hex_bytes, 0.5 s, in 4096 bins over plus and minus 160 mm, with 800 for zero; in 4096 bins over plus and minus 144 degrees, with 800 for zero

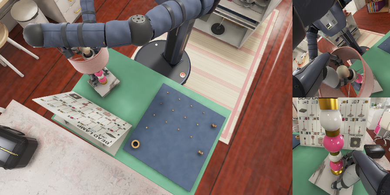R -264 1038 443, 45 81 -37, -64 0 -77, 57, tips 16 -2 125, 15 97 125, 6 43 75, -10 41 66, -22 39 59. L -253 682 432, 1 100 4, -62 4 -79, 38, tips 15 -19 124, 24 -72 125, 6 -72 125, -10 -43 56, -22 -42 51. Base. Camera 1081, 0 95 30, 100 0 0

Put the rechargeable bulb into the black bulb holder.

8008008008008008008E08008008008008008008008008008008008008008008008008007EF7DF8065F682980A83F8028067AE8038007B1803800800800800800800800800800
